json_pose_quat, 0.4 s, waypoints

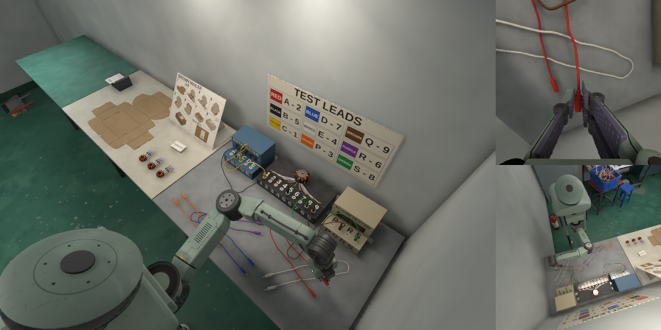R 648 -347 94, 9 -15 -98, 92 -37 14, 10. Base. Camera 262 -396 1122, 44 46 -77, 69 -73 -4
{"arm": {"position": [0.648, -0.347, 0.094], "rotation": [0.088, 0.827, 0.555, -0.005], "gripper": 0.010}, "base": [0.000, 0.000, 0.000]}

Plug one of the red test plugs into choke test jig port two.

{"arm": {"position": [0.645, -0.330, 0.243], "rotation": [0.283, 0.867, 0.409, 0.021], "gripper": 0.000}}
